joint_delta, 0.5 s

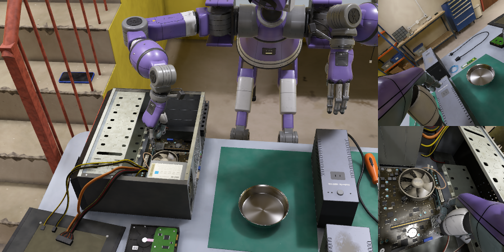R joints 137 73 -98 110 76 -88 82, 498 -346 71, -25 24 -94, 66 -66 -34, 0, tips 32 78 94, 28 110 122, 6 40 64, -10 37 59. L joints 149 47 -73 103 81 -98 53, 551 176 309, 0 0 -100, -100 0 0, 96, tips 15 12 123, 21 -106 124, 4 -106 125, -13 -107 122. Torso joints 241. Camera 1593 -17 1194, -70 -15 -70, -15 99 -7

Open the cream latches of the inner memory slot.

R490511498514492508506500t501500500i500501500m500500501r500500500 L500499500499500500500500
